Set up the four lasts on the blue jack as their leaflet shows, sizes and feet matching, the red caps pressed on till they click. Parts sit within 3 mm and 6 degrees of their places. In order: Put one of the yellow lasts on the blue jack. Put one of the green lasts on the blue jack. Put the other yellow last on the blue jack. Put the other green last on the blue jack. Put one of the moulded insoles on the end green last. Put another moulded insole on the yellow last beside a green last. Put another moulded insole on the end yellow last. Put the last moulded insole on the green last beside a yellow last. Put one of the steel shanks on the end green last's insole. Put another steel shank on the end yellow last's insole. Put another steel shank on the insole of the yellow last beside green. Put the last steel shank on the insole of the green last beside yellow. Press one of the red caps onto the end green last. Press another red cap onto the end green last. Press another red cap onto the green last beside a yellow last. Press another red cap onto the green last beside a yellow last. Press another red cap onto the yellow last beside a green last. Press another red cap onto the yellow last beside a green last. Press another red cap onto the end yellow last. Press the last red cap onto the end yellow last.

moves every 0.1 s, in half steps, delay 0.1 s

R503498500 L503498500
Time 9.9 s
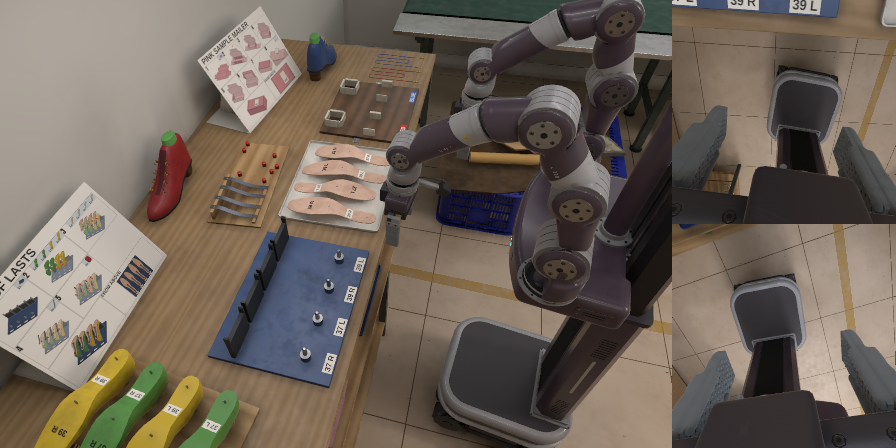C548 R578712502499600500539500592094e637620490 L528719436500600500538500592094e583625413

B500502498
B499506491
B497511483
B495518474
B494524466
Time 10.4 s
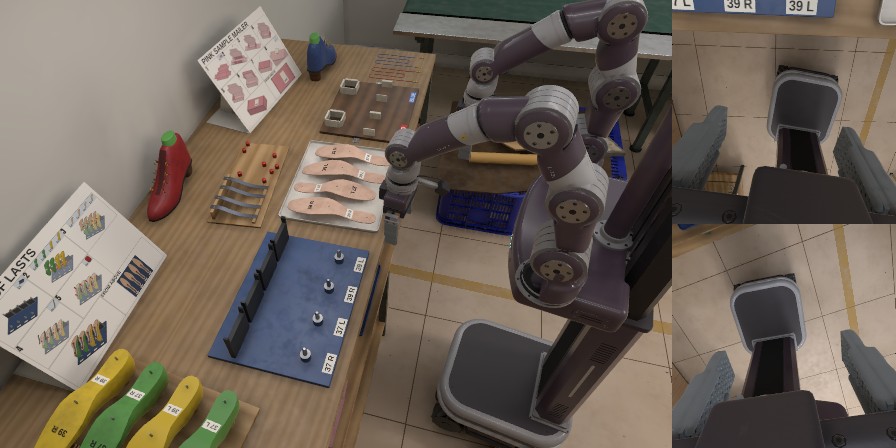C548 R581712501499600500543501590094e639620486 L528719437500600500543500590094e581625411

R501498493 B494529457
L498500496 B493534450
B492539443
B492544437
B491547432
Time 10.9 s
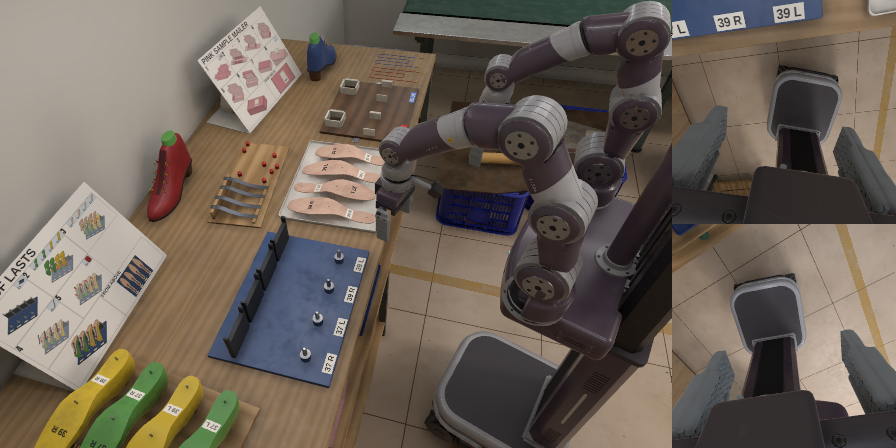C548 R588712493499600500558500582094e643620471 L525719440500600500557500582094e574625406

B491550427
B490553423
B490555420
B490557418
B490558417
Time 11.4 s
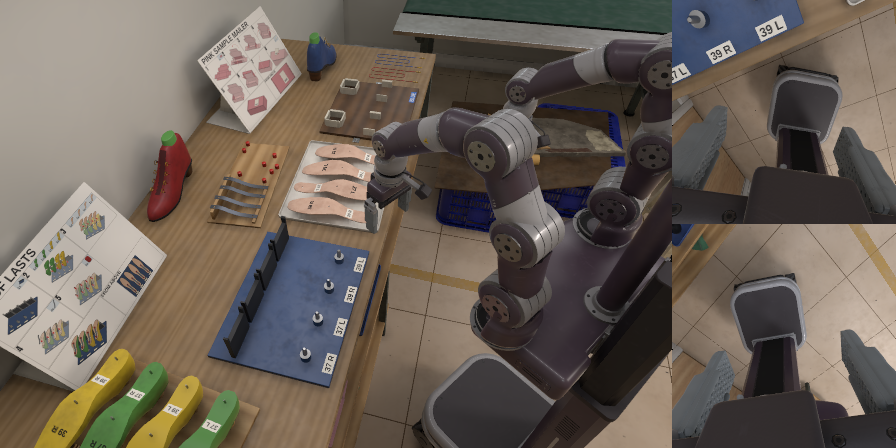C548 R597712478499600500578500562094e643620443 L521719444500600500578500562094e559625398

B490557417
B490556418
B490555420
B490553423
B491551427
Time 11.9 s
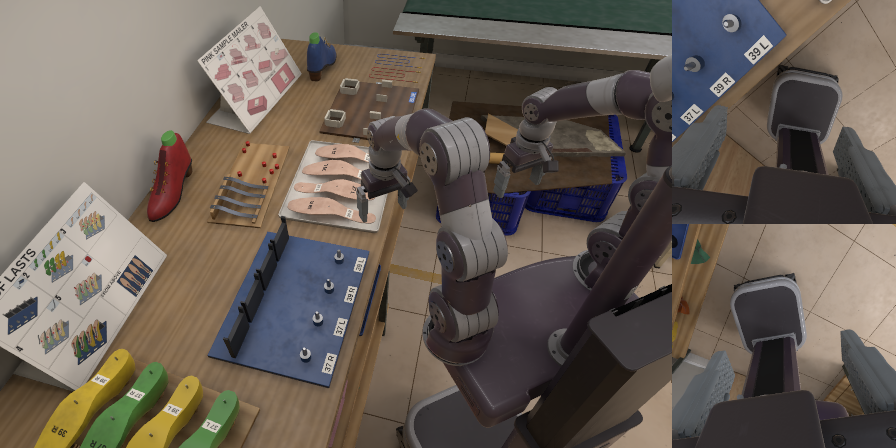C548 R601712458499600501594500533094e632620406 L519719451500600500594500533094e538625395

B491548431
B492544436
B492539442
B493535449
B494530457
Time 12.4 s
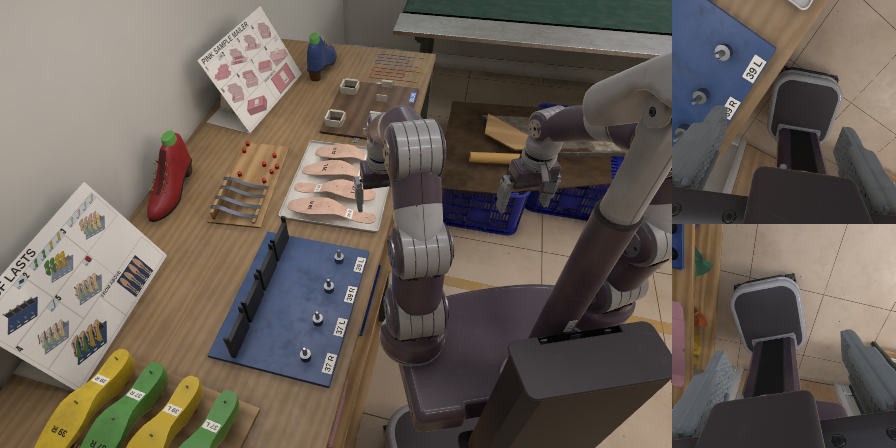C548 R600712444500600501599500510094e619620387 L518719456500600500599500511094e524625397

B495524465
B495519472
B496513481
B498507490
hold
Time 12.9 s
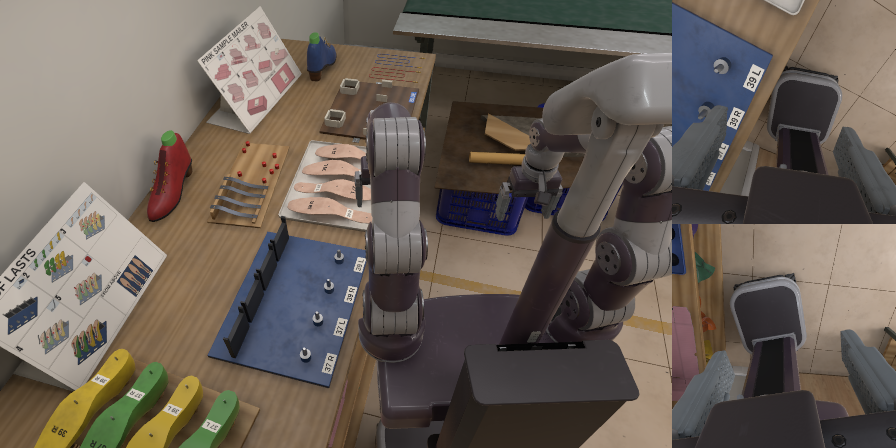C548 R599712439500600501600500501094e612620380 L518719458500600500600500502094e519625399

hold
hold
hold
hold
L489500488500494500486
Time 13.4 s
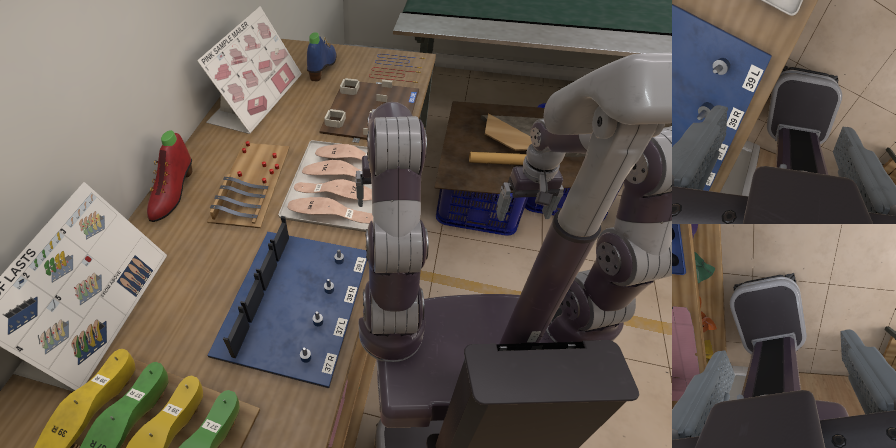C548 R599712439500600501600500501094e612620380 L519719458500600500600500501094e519625399

L478502477502484501500
L463504463502474501500
L451504450502468501500
L436508436503458503500
L424510426503450505500
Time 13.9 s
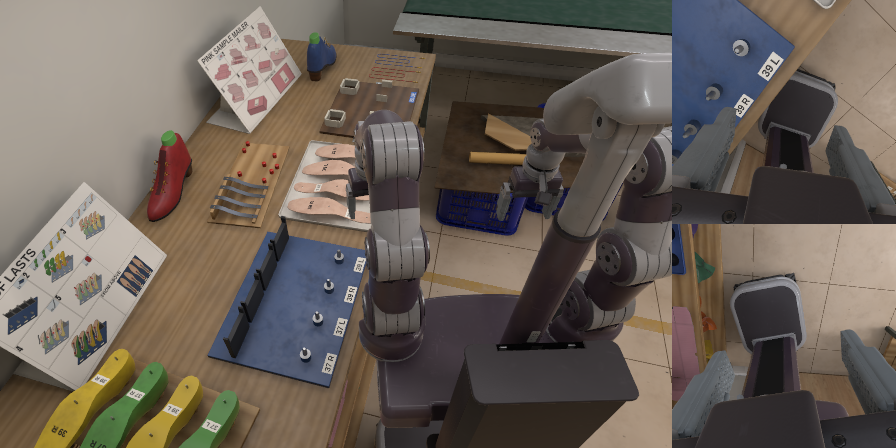C548 R599712439500600501600500501094e612620380 L508720448499600502596500527080e517623390

L414510418502444504500
Re500502500 L413510414502442504500e494484457
L413510414502440504500
L413512414501440506500
L413512414501442506500
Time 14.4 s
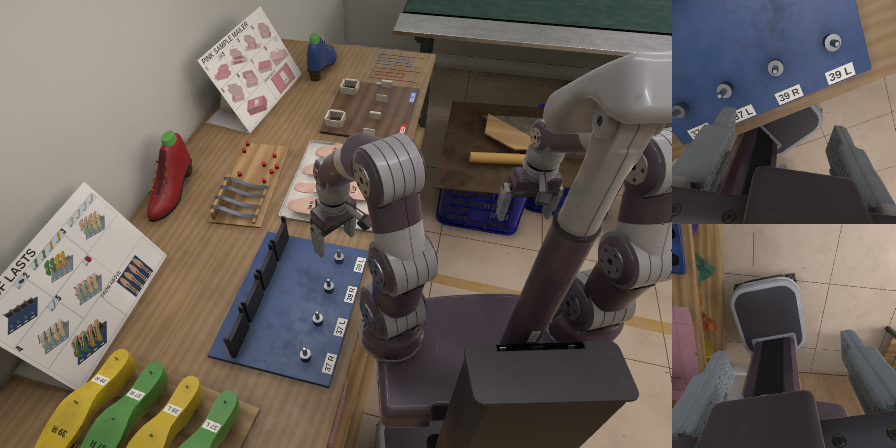C548 R599712439500600501600500501094e612620380 L485724425496600504569500573080e515620379

L413512414502442507500
L411512413502440507500
L411510413501440506500
L411510413498440506500
L411510413498442506500
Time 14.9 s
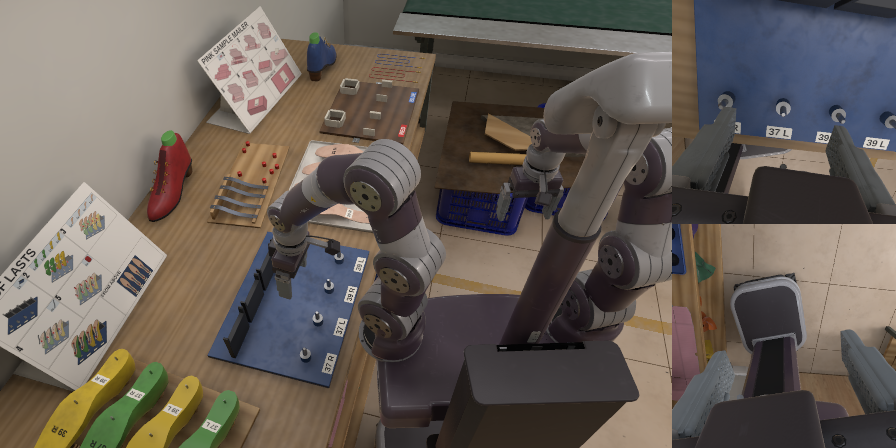C548 R599712439500600501600500501094e612620380 L464727404492600503526499596080e512621376

L412512411497442507500
L412512411494440508500
L412510411494440508500
L412510411495442506500
L411510410495442506500
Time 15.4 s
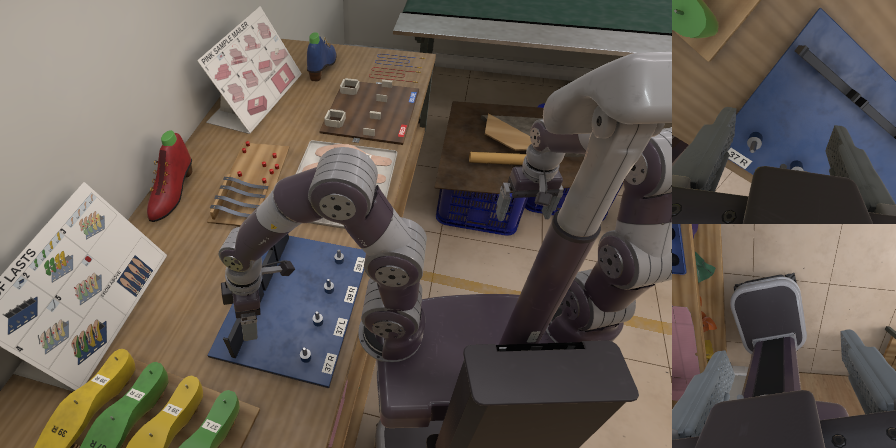C548 R599712439500600501600500501094e612620380 L439731378488599495467501594080e495624375

L412510411495440506500
L414508410494440508500
L415510411494442508500
L417510415495442506500
L420508418495444506500
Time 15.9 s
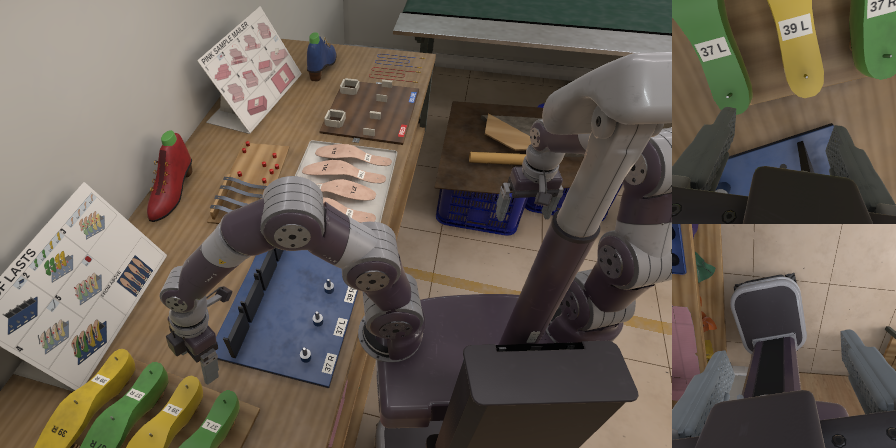C548 R599712439500600501600500501094e612620380 L416734355490599486423501564080e476633368

L431506429495454506500
L446506443496462505500
L460504457496472505500
L473502470497480503500
L486498486
